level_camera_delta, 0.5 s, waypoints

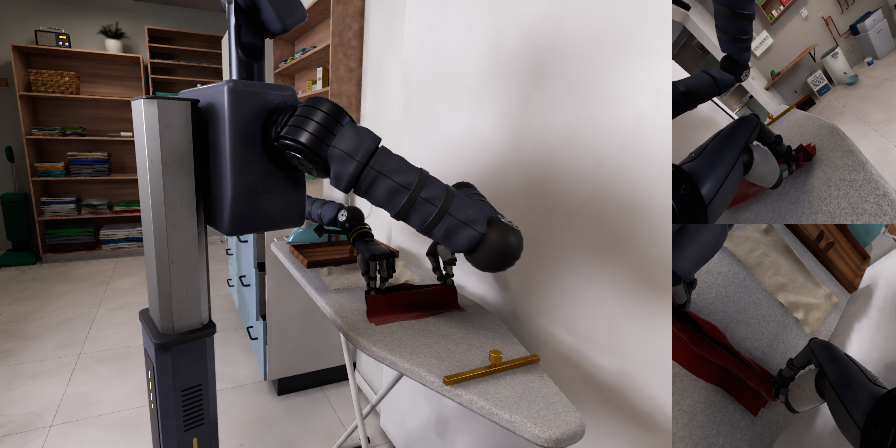R 286 358 929, 17 91 -37, -38 41 83, 0, tips 16 32 124, 21 47 124, 6 43 124, -10 43 56, -22 42 51. L 105 357 849, 17 91 -37, -38 40 83, 0, tips 15 -32 123, 24 -44 124, 5 -43 123, -10 -43 56, -22 -42 51. Base. Camera 1289, 1 23 97, 100 -3 0

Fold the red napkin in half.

R485530533500500500500t501517494i499490496m499494496r500500500l501500501 L485530534499500500500t502482494i496507497m499507496r500500500l500500500
